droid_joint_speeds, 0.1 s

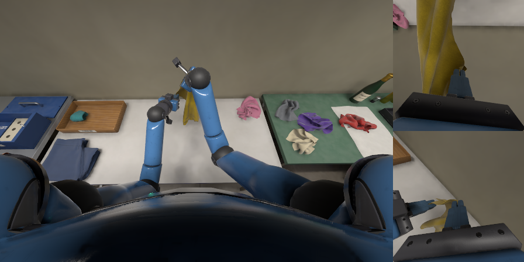R joints -27 32 110 -6 -90 141, 646 52 420, 74 27 -61, 65 -54 54, 2. L joints -7 6 118 10 -60 -9, 632 113 317, 87 -26 -41, 29 96 0, 2. Torso joints 752. Base. Head 0 60. Camera 97 0 861, 50 0 -87, 0 -100 0

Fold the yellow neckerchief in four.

[0.26, -0.02, -0.05, 0.50, 0.08, -0.38, 0.99, -0.01, 0.05, 0.17, 0.03, -0.41, 0.01, 0.97, 0.000, 0.000, 0.000, 0.00, 0.00, 0.00]
